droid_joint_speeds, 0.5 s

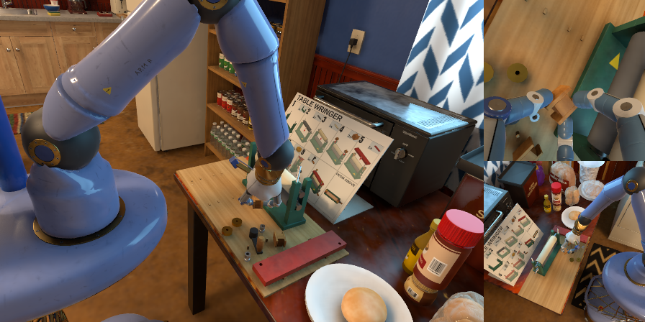R joints 29 38 16 122 54 25 -70, 483 15 99, 22 46 -86, 97 0 25, 27, tips 0 -23 146, 17 10 144, -19 12 146. Torso joints 557. Base. Camera 101 -522 606, 44 74 -51, 88 -46 9

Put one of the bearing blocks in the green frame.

[-0.49, -0.76, -0.42, 0.18, -0.17, -0.04, 1.50, 0.92, 0.000, 0.000, 0.000, 0.000, 0.000, 0.000, 0.000, -0.003, -0.001, 0.000, 0.000, 0.000, 0.000]
